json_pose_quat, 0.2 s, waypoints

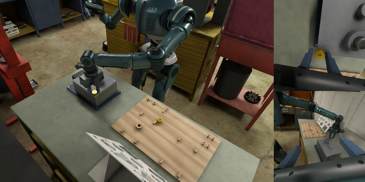R 307 -213 347, 26 93 -26, 90 -14 41, 110. L 564 113 120, 0 0 -100, -100 -6 0, 35. Base. Camera 869 782 800, -49 -54 -69, -76 65 3
{"right": {"position": [0.307, -0.213, 0.347], "rotation": [0.256, -0.512, -0.604, -0.554], "gripper": 0.110}, "left": {"position": [0.564, 0.113, 0.120], "rotation": [0.003, -0.730, 0.684, 0.000], "gripper": 0.035}, "base": [0.000, 0.000, 0.000]}

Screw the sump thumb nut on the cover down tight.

{"left": {"rotation": [0.004, -0.873, 0.487, -0.004]}}
